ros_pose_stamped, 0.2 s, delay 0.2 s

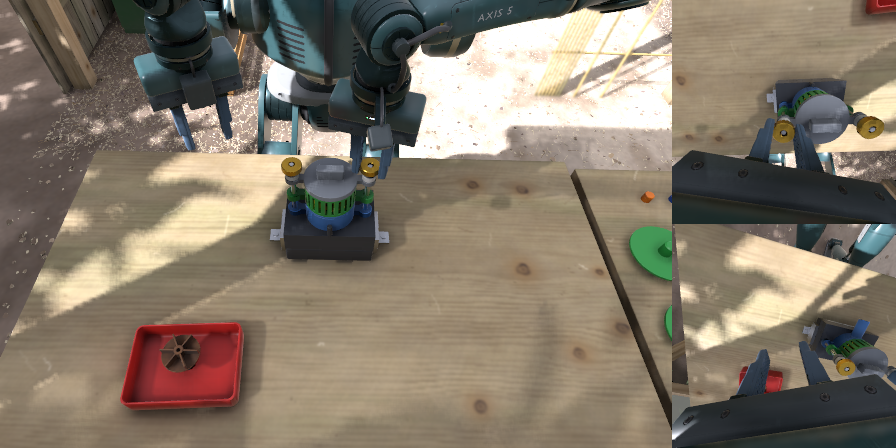R 371 -164 219, 1 0 -100, -45 89 0, 42. L 394 62 186, -1 0 -100, -27 -96 0, 27. Base. Camera 822 7 640, -58 1 -81, -1 100 2
right_pose: {position: {x: 0.3710, y: -0.1639, z: 0.2191}, orientation: {x: -0.230, y: 0.973, z: -0.001, w: 0.003}}
right_gripper: {position: 0.0417}
left_pose: {position: {x: 0.3943, y: 0.0625, z: 0.1863}, orientation: {x: -0.990, y: 0.138, z: 0.003, w: 0.002}}
left_gripper: {position: 0.0273}
base: {forward: 0.0000, left: 0.0000, turn_left: 0.000}

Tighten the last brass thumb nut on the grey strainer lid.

right_pose: {position: {x: 0.3702, y: -0.1636, z: 0.2197}, orientation: {x: -0.230, y: 0.973, z: -0.002, w: 0.004}}
left_pose: {position: {x: 0.3930, y: 0.0640, z: 0.1873}, orientation: {x: -0.810, y: 0.587, z: 0.002, w: -0.003}}
left_gripper: {position: 0.0178}
